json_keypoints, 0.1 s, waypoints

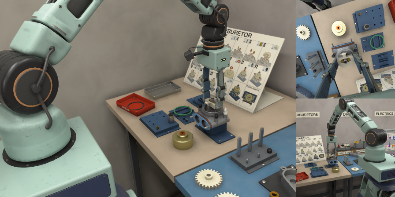R 166 -559 138, 0 1 -100, 100 0 0, 56. Base. Camera -539 -2 610, 81 -37 -46, -45 -89 -9
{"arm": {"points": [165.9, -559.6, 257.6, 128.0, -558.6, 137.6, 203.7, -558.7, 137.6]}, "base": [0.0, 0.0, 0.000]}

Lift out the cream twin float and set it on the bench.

{"arm": {"points": [164.9, -560.7, 281.2, 129.9, -559.2, 161.2, 200.0, -560.4, 161.2]}, "base": [-0.2, 0.0, 0.000]}
